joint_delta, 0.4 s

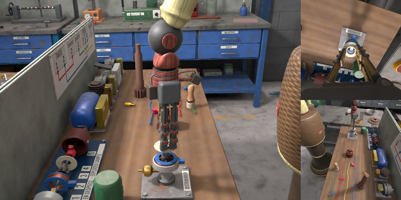R joints -30 25 40 90 -1 24 -4, 491 268 950, 1 0 -100, -57 82 -1, 35. Torso joints 401. Camera 278 955 1391, 32 -85 -41, -94 -33 -3

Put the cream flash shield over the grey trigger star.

R499516507493511484490494
